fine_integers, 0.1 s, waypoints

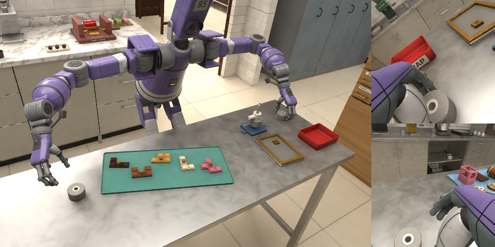R 493 -667 95, 30 36 -88, 76 -65 0, 70, tips 15 4 124, 24 89 126, 7 89 125, -10 40 67. L 467 425 26, 0 0 -100, -100 -1 0, 63, tips 15 -8 125, 23 -85 125, 6 -86 125, -10 -40 65. Base. Camera 1281 -691 833, -68 44 -58, 49 87 8
49298,-66684,9484,-26027,-12047,-6475,6976,1523,434,12428,2384,8912,12551,675,8909,12533,-1007,4023,6659,46650,42487,2619,22240,-22112,-8,6300,1479,-750,12451,2345,-8531,12545,622,-8570,12523,-975,-4036,6545,0,0,0

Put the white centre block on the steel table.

49275,-66681,9519,-26009,-12077,-6475,6975,1527,423,12427,2383,8927,12551,629,8981,12532,-986,4025,6559,46651,42486,3069,22240,-22113,-7,5787,1479,-1054,12451,2345,-8130,12545,623,-8172,12523,-978,-4036,6558,17,23,3
